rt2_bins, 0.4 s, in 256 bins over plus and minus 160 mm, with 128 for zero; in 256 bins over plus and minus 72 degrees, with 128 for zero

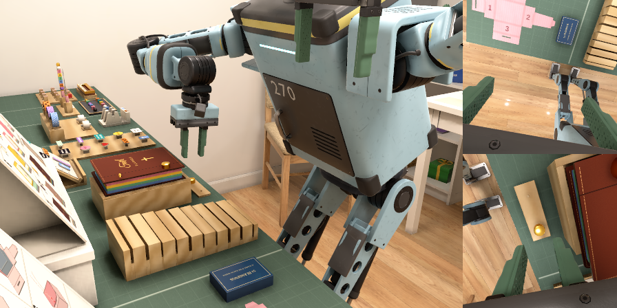R 322 -142 93, 9 -1 -100, 99 -7 9, 34. L 330 353 401, 0 0 -100, 0 -100 0, 110. Base. Camera 738 810 506, -45 -81 -38, -87 49 0

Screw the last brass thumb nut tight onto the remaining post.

0 129 128 110 128 128 133 177 128 128 128 128 128 128 0 128 128 128
